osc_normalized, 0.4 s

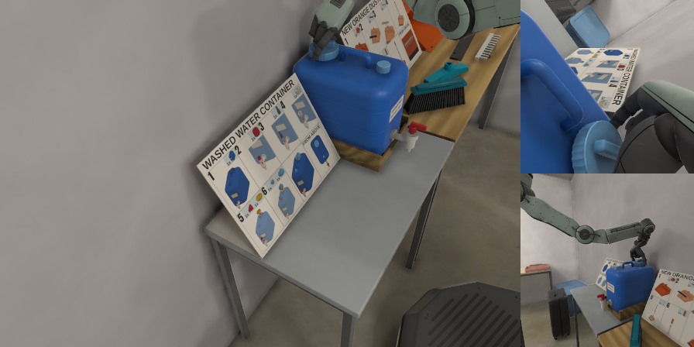R 772 -9 298, 33 10 -94, -27 96 0, 52, tips 19 8 148, 20 107 150, 8 52 85, -13 48 76. Camera -21 787 935, 59 -38 -71, -62 -77 -10

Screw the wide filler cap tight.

[-0.002, 0.010, -0.004, -0.005, 0.007, -0.703, 0.36, 0.000, 0.015, -0.006, 0.001, -0.016, -0.001, 0.000, 0.001, -0.035, 0.000, 0.007, -0.026]
